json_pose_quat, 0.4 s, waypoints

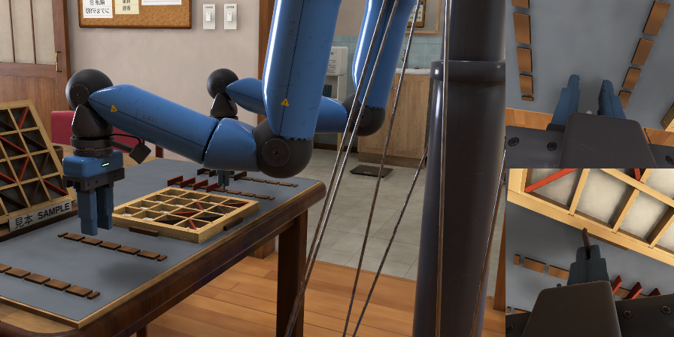R 429 -116 783, 0 -1 -100, 83 56 -1, 4. L 417 318 802, 0 0 -100, 1 -100 0, 26. Base. Camera -249 1004 1120, 46 -86 -23, -88 -47 1
{"right": {"position": [0.429, -0.116, 0.783], "rotation": [0.002, 0.469, 0.883, -0.004], "gripper": 0.004}, "left": {"position": [0.417, 0.318, 0.802], "rotation": [0.000, -1.000, -0.004, -0.001], "gripper": 0.026}, "base": [0.000, 0.000, 0.000]}

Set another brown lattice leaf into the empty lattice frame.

{"right": {"position": [0.419, -0.058, 0.774], "rotation": [0.001, 0.384, 0.923, 0.000], "gripper": 0.000}}
